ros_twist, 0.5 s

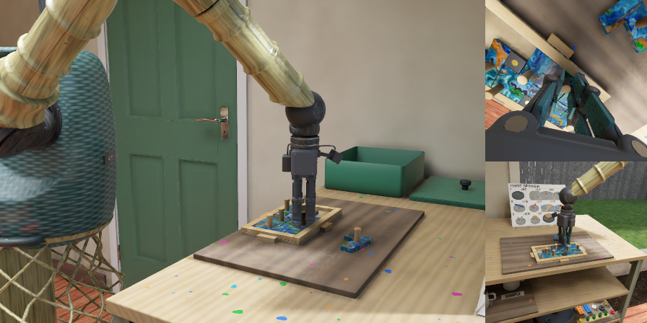R 722 -101 62, 0 1 -100, 4 -100 -1, 17. Base. Camera 793 -1139 370, -20 96 -18, 98 20 -1

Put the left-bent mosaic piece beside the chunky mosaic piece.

twist: {linear: {x: 0.073, y: -0.046, z: 0.056}, angular: {x: -0.01, y: 0.01, z: -0.22}}
gripper: {position: 0.057}
cmd_vel: {linear: {x: 0.000, y: 0.000}, angular: {z: 0.000}}
